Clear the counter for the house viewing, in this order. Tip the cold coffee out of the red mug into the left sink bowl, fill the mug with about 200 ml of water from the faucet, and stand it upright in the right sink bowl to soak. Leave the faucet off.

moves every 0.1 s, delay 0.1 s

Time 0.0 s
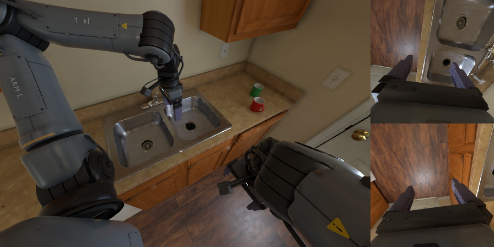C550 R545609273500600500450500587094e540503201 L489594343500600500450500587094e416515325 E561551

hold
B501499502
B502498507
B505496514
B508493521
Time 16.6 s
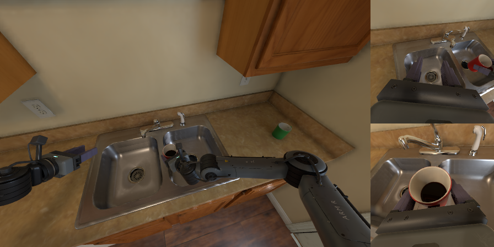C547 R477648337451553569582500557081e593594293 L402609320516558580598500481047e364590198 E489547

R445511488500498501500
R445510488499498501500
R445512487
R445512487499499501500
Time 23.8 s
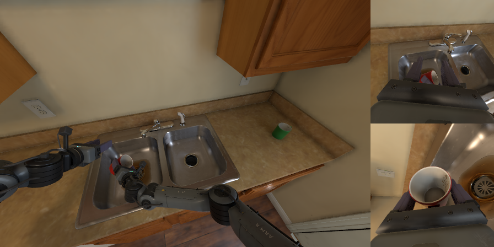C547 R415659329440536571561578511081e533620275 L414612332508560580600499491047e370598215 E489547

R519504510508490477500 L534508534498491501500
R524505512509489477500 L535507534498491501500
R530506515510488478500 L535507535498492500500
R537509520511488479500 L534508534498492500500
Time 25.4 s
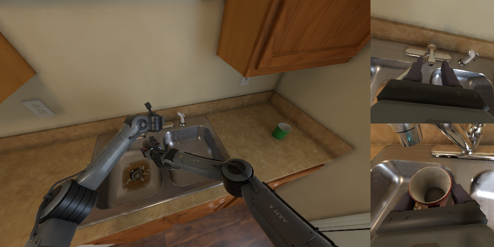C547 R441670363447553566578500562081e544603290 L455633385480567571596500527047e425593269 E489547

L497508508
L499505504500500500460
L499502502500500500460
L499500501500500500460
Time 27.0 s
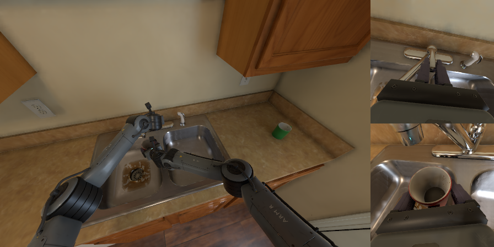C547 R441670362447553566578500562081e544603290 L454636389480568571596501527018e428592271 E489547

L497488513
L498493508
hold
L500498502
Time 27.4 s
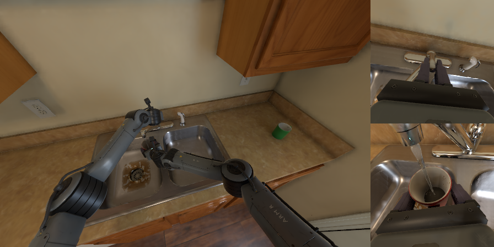C547 R441670362447553566578500562081e544603290 L453632392480568571596501527018e433587273 E489547

hold
hold
hold
hold
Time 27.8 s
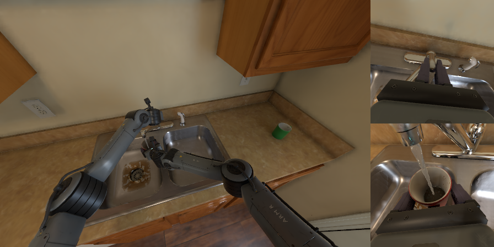C547 R441670362447553566578500562081e544603290 L453632393480567571596501527018e433587273 E489547

hold
hold
hold
hold
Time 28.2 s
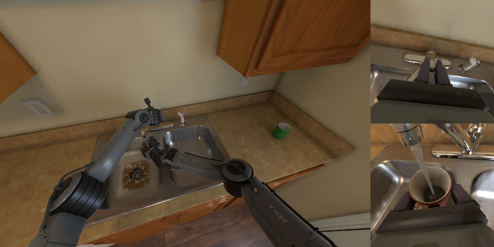C547 R441670362447553566578500562081e544603290 L453632393480567571596501527018e433587273 E489547

hold
hold
hold
hold
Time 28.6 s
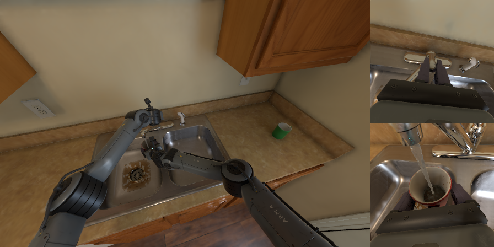C547 R441670362447553566578500562081e544603290 L453632393480567571596501527018e433587273 E489547

hold
hold
hold
hold
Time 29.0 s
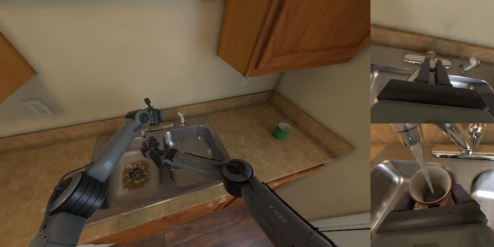C547 R441670362447553566578500562081e544603290 L453632393480567571596501527018e433587273 E489547

hold
hold
hold
hold
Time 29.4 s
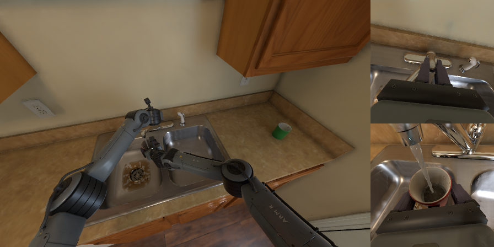C547 R441670362447553566578500562081e544603290 L453632393480567571596501527018e433587273 E489547

hold
hold
hold
hold
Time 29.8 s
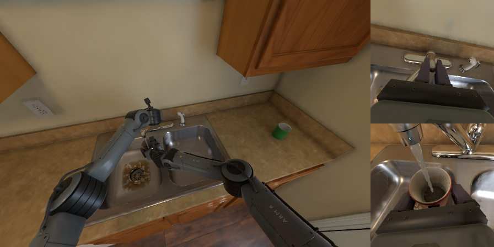C547 R441670362447553566578500562081e544603290 L453632393480567571596501527018e433587273 E489547

hold
hold
hold
hold
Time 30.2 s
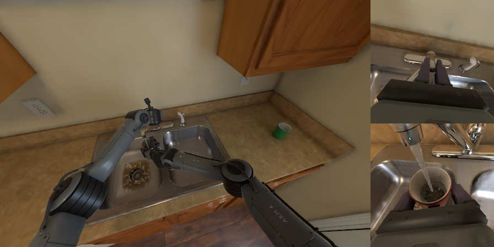C547 R441670362447553566578500562081e544603290 L453632393480567571596501527018e433587273 E489547

hold
hold
hold
hold
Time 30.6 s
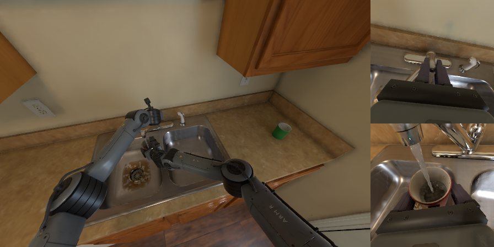C547 R441670362447553566578500562081e544603290 L453632393480567571596501527018e433587273 E489547

hold
hold
hold
hold
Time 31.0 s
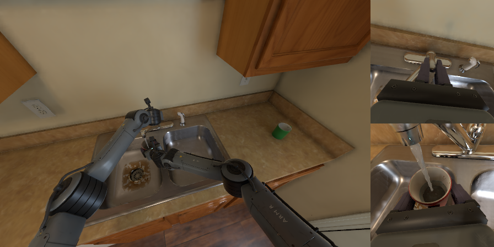C547 R441670362447553566578500562081e544603290 L453632393480567571596501527018e433587273 E489547

hold
hold
hold
hold
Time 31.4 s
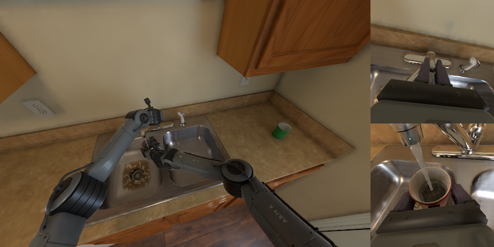C547 R441670362447553566578500562081e544603290 L453632393480567571596501527018e433587273 E489547

hold
hold
hold
hold
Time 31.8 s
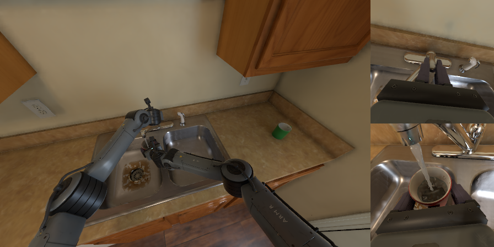C547 R441670362447553566578500562081e544603290 L453632393480567571596501527018e433587273 E489547

hold
hold
hold
hold
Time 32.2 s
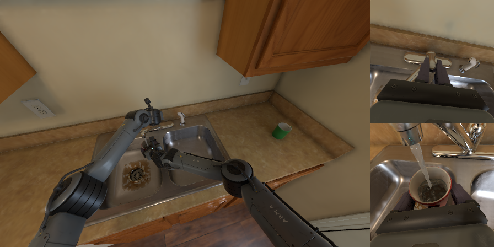C547 R441670362447553566578500562081e544603290 L453632393480567571596501527018e433587273 E489547

L500499500
L502503495
L503508489
L504512486
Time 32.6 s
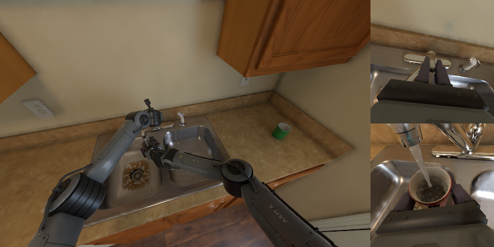C547 R441669363447553566578500562081e544603290 L453633391479566572596501527018e431588272 E489547

L504513487
L503508492
hold
hold
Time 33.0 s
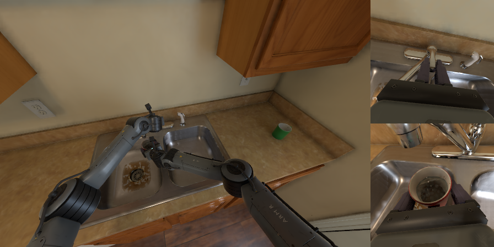C547 R441669363447553566578500562081e544603290 L454636388479566572596500527018e427593270 E489547

hold
R502497495 L502504497499501499534
R504494490
R507490483
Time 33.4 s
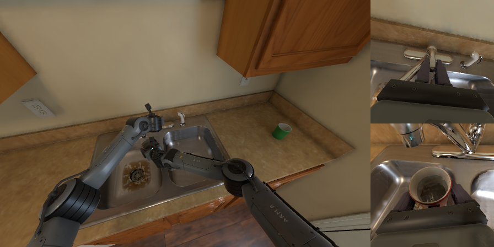C547 R441669361447553567578500562081e545603290 L454636388480566572596500527018e427593270 E489547

R510486477 L502502496
R512483471 L503496493
R514480471 L501484492
R517478476500501500500 L502474484
